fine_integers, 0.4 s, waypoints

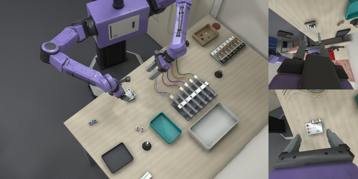R 494 -164 71, -4 45 -89, 100 9 0, 88. L 506 -14 188, 2 -69 -72, 95 -22 23, 49. Base. Camera 1202 -474 1580, -41 22 -89, 42 91 3
49391,-16380,7141,-18643,-20330,-4461,8800,50600,-1377,18784,19917,14414,-5575,4898,0,0,0

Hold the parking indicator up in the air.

49647,-15414,5049,-18641,-20326,-4457,8800,50610,-1368,18705,19913,14416,-5573,4898,63,1,-4
